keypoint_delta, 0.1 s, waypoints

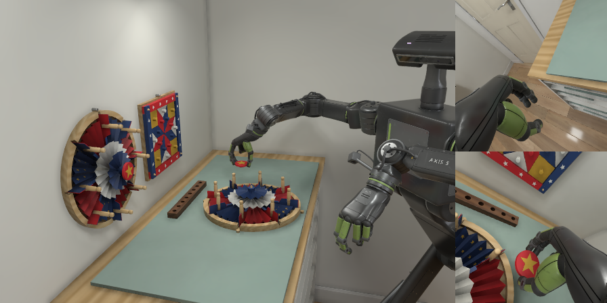R 37 537 1452, -1 100 1, -84 -2 55, 45, tips 15 15 124, 24 75 125, 6 75 125, -10 43 56, -22 42 51. L 273 504 801, -1 100 -1, 84 1 54, 30, tips 15 -24 124, 24 -69 126, 6 -69 125, -10 -40 66, -22 -39 59. Base. Camera 1511, -1 32 95, 100 3 0

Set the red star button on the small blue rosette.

R510492443491499507515500490t501513498i500493499m501493498r501500500l501500501 L501500500502500502495500496t500500500m500500500r500500499l501500500 B500500500
